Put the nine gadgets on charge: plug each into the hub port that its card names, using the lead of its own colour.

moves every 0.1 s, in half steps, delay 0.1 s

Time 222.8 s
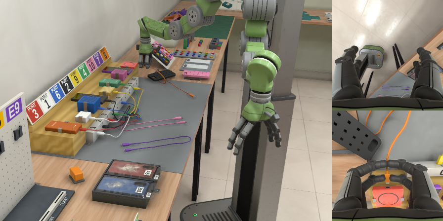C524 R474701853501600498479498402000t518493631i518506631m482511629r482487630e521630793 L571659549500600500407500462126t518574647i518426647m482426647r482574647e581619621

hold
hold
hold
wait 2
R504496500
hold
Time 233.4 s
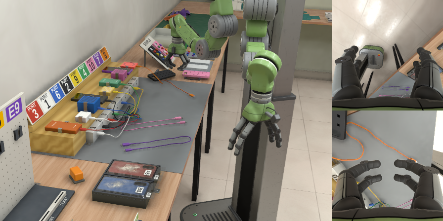C524 R519691822500600501592500461026t518479630i518521631m482521631r482479631e553643754 L572659549500600500407500462126t518574647i518426647m482426647r482574647e581619622

R549520455500434498500
R549528455500434498500
R547542457498434500500
R541558463498438500500
R531566473500446500500
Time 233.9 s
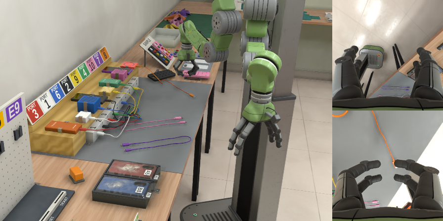C524 R531697810500600500598500521026t518479630i518521631m482521631r482479631e560642739 L572659549500600500407500462126t518574647i518426647m482426647r482574647e581619622

R518564484500458500500
R510554492500474500500
R504540498
R502524502500498500500
R500510502
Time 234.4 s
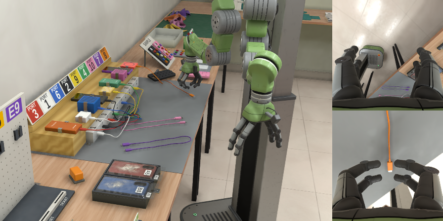C524 R536712805500600500586500551026t518479630i518521631m482521631r482479631e562643733 L572659549500600500407500462126t518574647i518426647m482426647r482574647e581619622

hold
hold
hold
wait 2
R500502504
hold
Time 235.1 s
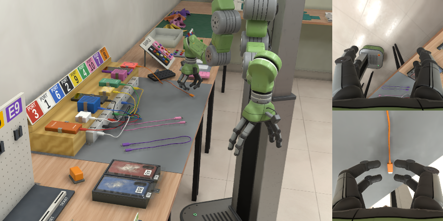C524 R536713805500600500586500551026t518479630i518521631m482521631r482479631e562644733 L572659549500600500407500462126t518574647i518426647m482426647r482574647e581619622

hold
hold
R502504504500498500500
R504510506500494500500
R506518508500494500500
R504522506500496500500
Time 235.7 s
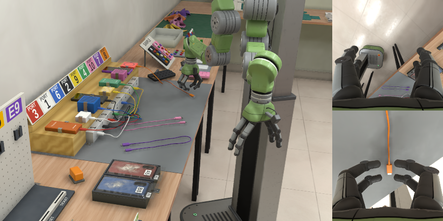C524 R536715806500600500585500552026t518479630i518521631m482521631r482479631e561644734 L572659549500600500407500462126t518574647i518426647m482426647r482574647e581619622

R502528504
R502532502
R502528502
R500520502
R500514502
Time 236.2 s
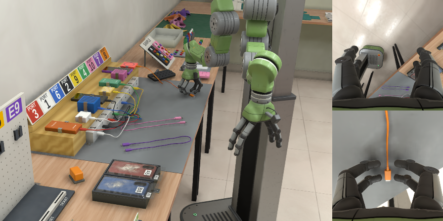C524 R537722807500600500584500554026t518479630i518521631m482521631r482479631e561646735 L572659549500600500407500462126t518574647i518426647m482426647r482574647e581619622

R500508500
hold
hold
Rt500503500i500497500m500497500r500503500
Rt500505500i500495500m500495500r500505500
Rt500505500
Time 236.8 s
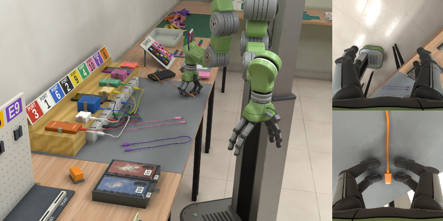C524 R537723807500600500584500554025t518480630i518521631m482521631r482480631e561646735 L572659549500600500407500462126t518574647i518426647m482426647r482574647e581619622

Ri500495500m500495500r500505500
Rt500502500i500495500m500495500r500505500
Rt500502500i500495500m500495500r500505500
Rt500503500i500495500m500500499r500500499
R500502502t500503500i500495500m500500499r500500499
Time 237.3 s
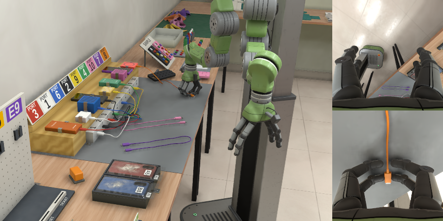C524 R537723807500600500584500554012t518485630i518513631m482515631r482486631e561646735 L572659549500600500407500462126t518574647i518426647m482426647r482574647e581619622

Rt500504500i500495500
Rt500504500i500495500
Rt500504500i500495500
Rt500504500i500495500
Rt500504500i500495500
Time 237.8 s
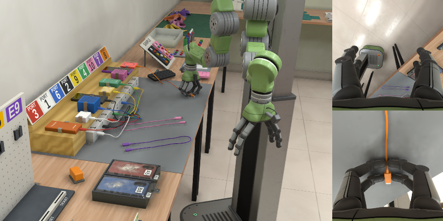C524 R537723807500600500584500554000t518490631i518507631m482515630r482485630e561646735 L572659549500600500407500462126t518574647i518426647m482426647r482574647e581619622

Ri500494499
Rt500503497i500493496m500494498r500505498
Rt500512491i500481486m500482490r500518490
Rt500519484i500472474m500472480r500528480
Rt500522482i500469471m500471477r500530476
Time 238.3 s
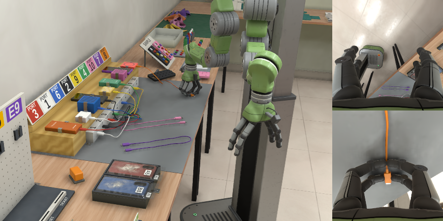C524 R537723807500600501584500554000t518491631i518506631m482513630r482486630e561646735 L572659549500600500407500462126t518574647i518426647m482426647r482574647e581619622

R502500500m500471477
R502492500
R500484502
R500474502
R500468500
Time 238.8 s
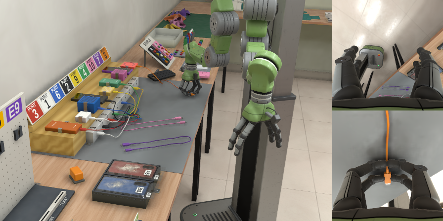C524 R537722807500600500584500554000t518492631i518506631m482513630r482486630e561646735 L572659549500600500407500462126t518574647i518426647m482426647r482574647e581619622

R500468502
R500474502
R502486502
hold
hold
